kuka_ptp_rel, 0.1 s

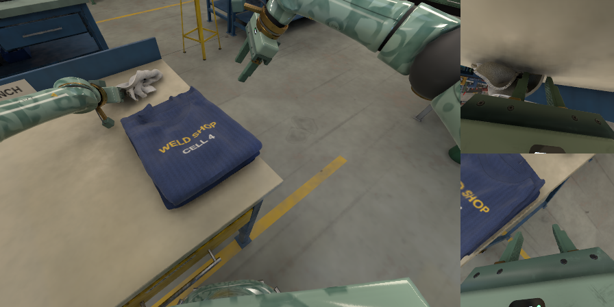R joints 104 23 -84 63 124 -83 -33, 682 -89 975, 23 43 -87, 97 2 26, 60. L joints 91 39 -100 61 52 -31 -114, 781 351 839, 81 4 -59, -3 100 1, 33. Torso joints 237. Base. Head -6 54. Camera 183 -7 1261, 58 -6 -81, -10 -100 0

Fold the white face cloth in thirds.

L: PTP_REL {A1 0.06, A2 -0.32, A3 -0.12, A4 -0.63, A5 0.49, A6 0.29, A7 -0.56}
